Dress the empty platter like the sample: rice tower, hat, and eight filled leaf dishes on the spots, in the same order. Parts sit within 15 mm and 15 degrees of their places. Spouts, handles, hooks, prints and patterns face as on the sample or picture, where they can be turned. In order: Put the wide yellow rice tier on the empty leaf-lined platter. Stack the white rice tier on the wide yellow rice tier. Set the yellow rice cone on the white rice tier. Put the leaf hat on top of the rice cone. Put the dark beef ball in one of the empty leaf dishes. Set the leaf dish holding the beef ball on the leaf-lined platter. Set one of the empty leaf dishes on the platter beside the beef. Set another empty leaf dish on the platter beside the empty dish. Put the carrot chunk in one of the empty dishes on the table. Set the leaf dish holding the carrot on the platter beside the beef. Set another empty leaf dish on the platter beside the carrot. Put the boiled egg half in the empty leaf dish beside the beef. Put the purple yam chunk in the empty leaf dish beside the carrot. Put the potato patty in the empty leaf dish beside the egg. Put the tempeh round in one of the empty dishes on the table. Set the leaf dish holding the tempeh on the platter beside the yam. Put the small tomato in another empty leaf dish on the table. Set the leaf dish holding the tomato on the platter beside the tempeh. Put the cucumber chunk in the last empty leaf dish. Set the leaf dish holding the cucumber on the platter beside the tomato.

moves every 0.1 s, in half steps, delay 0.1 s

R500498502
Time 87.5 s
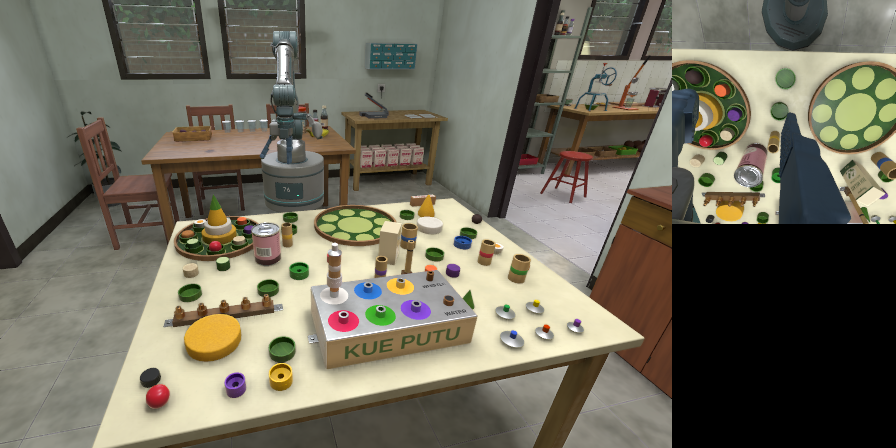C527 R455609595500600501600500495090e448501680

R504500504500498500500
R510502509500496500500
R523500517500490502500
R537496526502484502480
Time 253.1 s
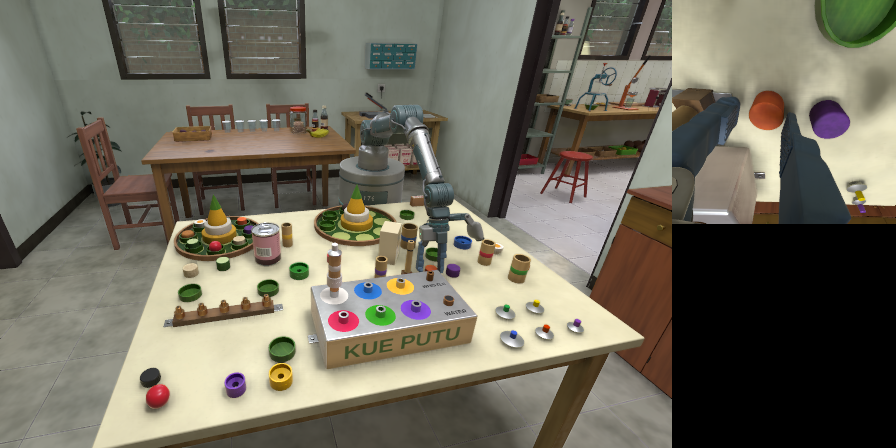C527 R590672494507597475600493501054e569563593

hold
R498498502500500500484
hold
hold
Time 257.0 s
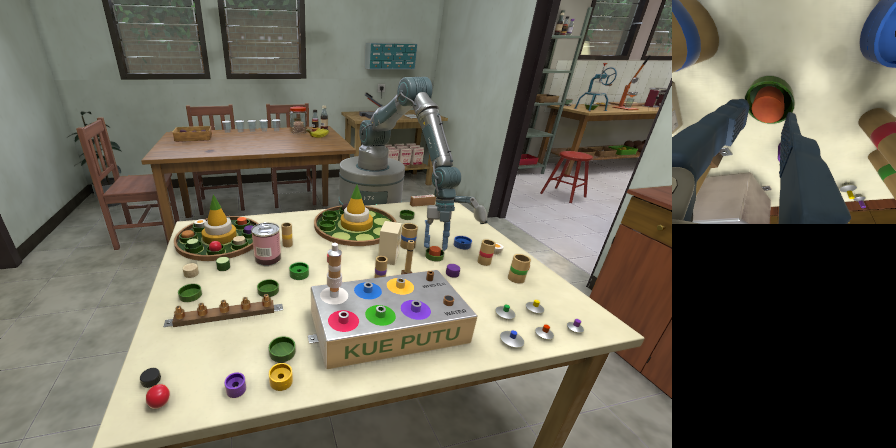C527 R600666523501597475596492475044e577539608

R506450502525514485500
R508470502529516484500
R508488502531516484500
R510506505531516486500
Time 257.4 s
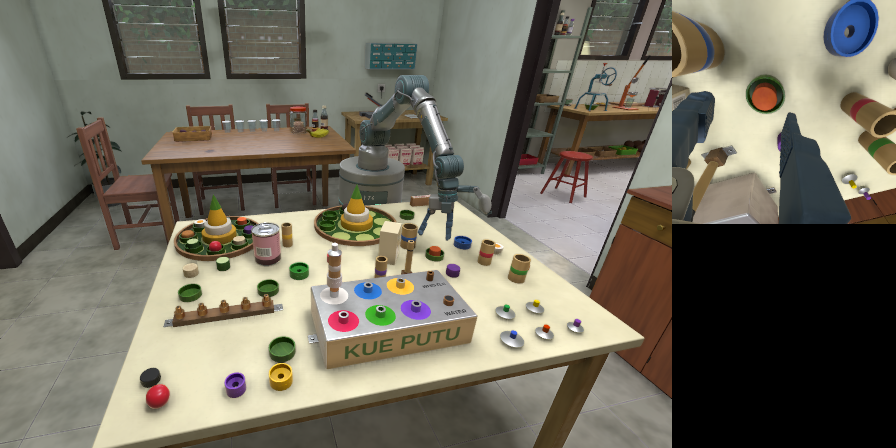C527 R602656523509599490593488464081e574539607

R510514503531516486500
R508522504529514488500
R506526504525512489500
R504526504516508493500
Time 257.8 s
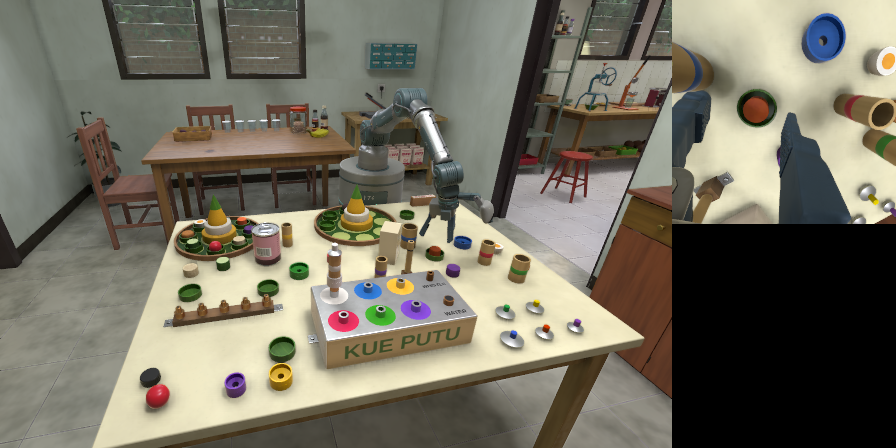C527 R604658523518598510587489452081e573550600

R502522504508506494500
R498512504504502498500
R498502502
hold
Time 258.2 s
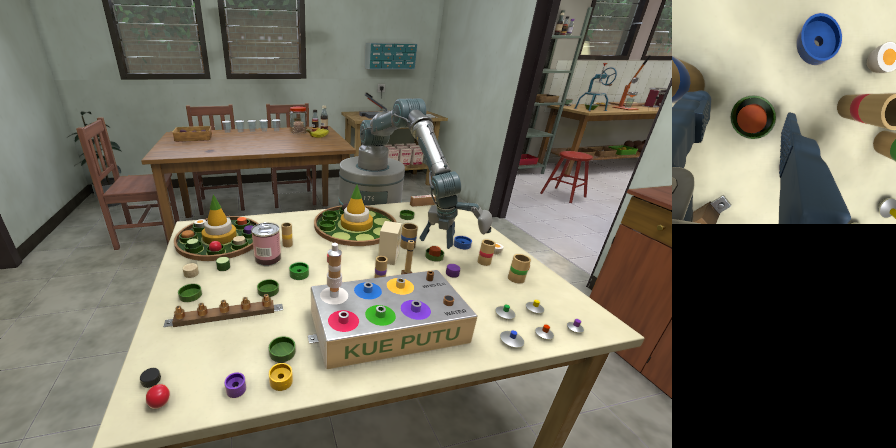C527 R605663524522596518584490447081e572558596

hold
R498504504
R498512504
R498528502498500500500
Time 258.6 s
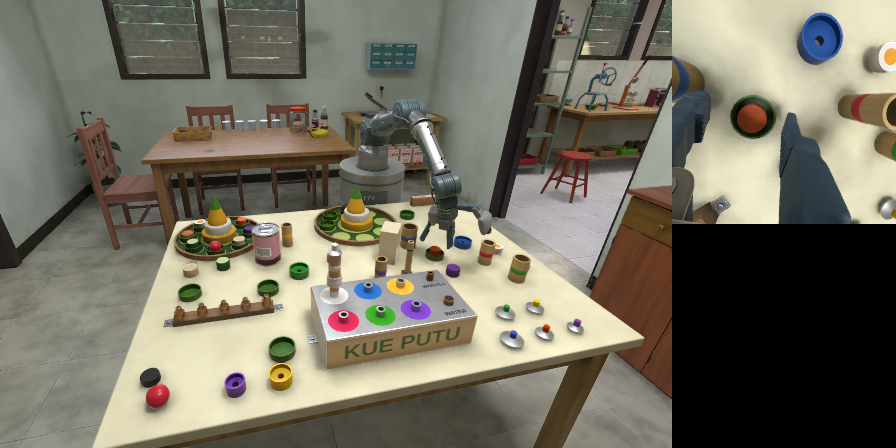C527 R605664524522596518584491447081e572559595

R498538502
R498538504
R498530504
R496520504
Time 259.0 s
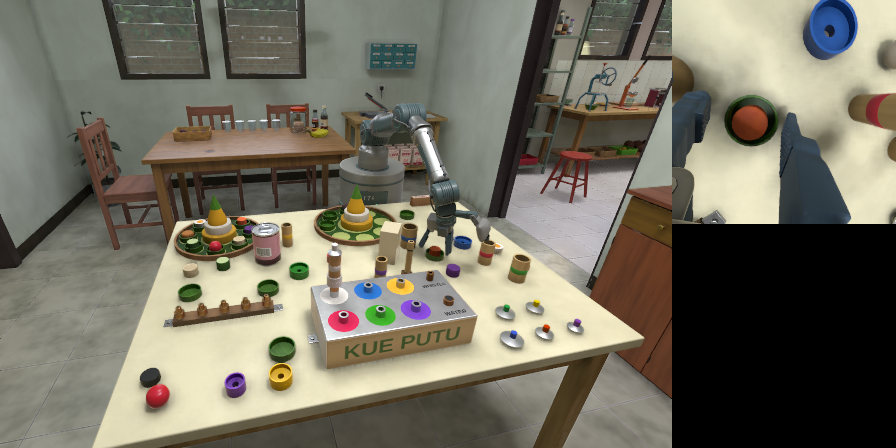C527 R605671524522596517584490447081e572562594

R494514506
R494506506
hold
hold
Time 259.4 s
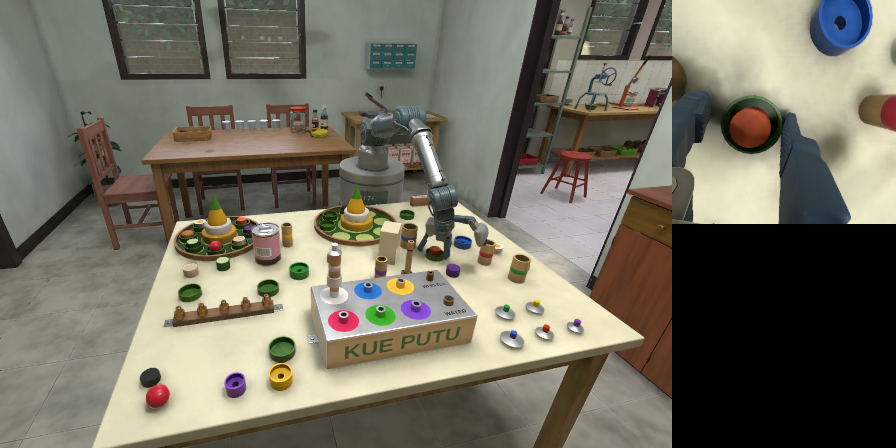C527 R604675524522596517584490447081e572564594

R498496502500500500484
R498498502
hold
hold
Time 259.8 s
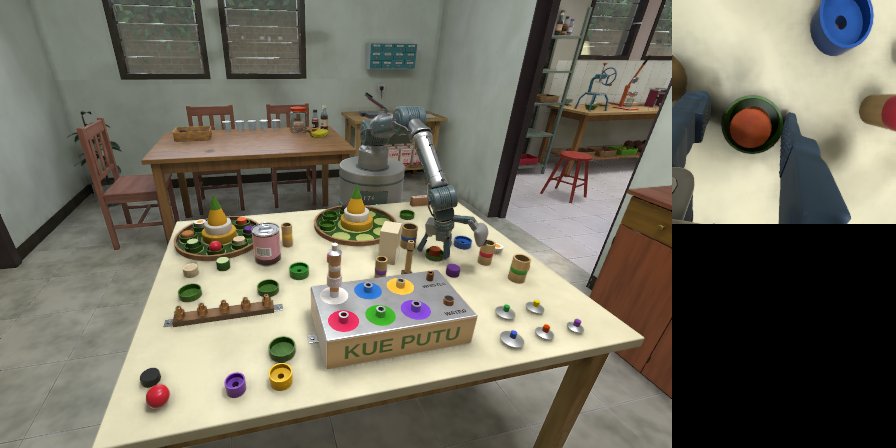C527 R604675524522596517584490447077e572564594

hold
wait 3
R498490502
R498480502
R498464504
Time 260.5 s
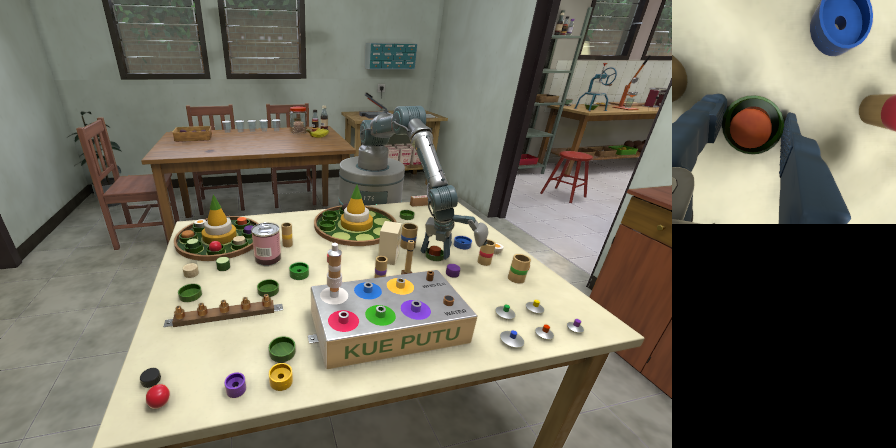C527 R604674524522596517584490447067e572564594

R498450504
R496432506
R493420510
R487408521
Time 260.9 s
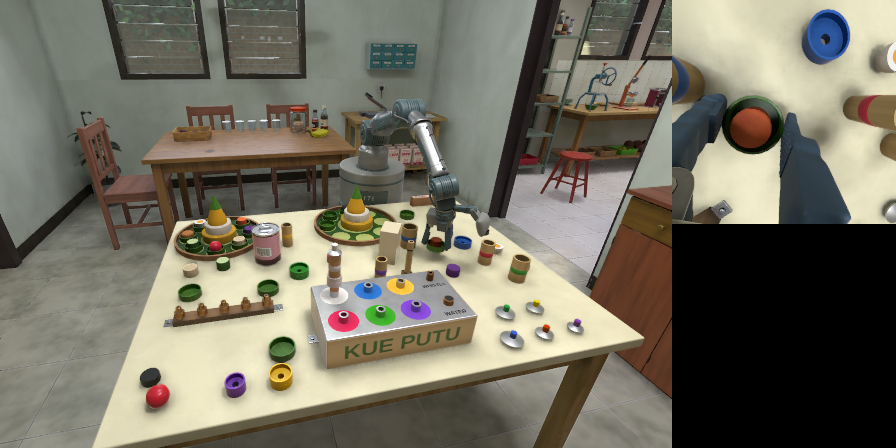C527 R604664524522596517584490447067e572558596

R478406537
R463420558
R452440575
R445464589
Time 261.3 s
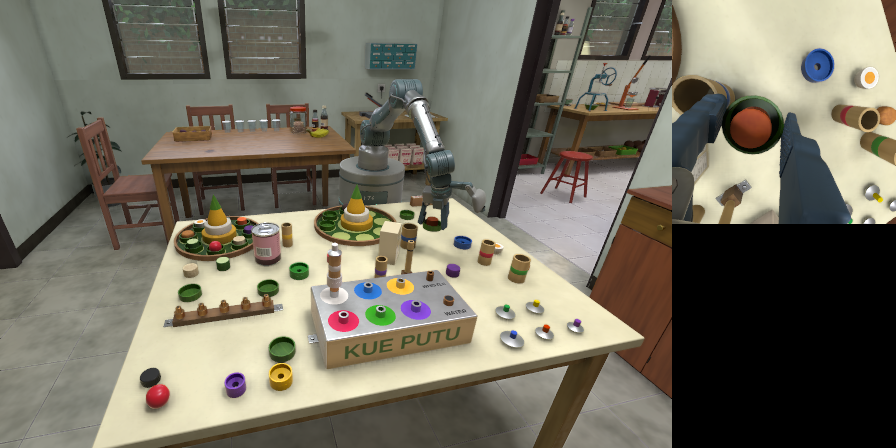C527 R599647533522596517584490447067e569541604

R445480593
R443494595
R443500593
R443508595
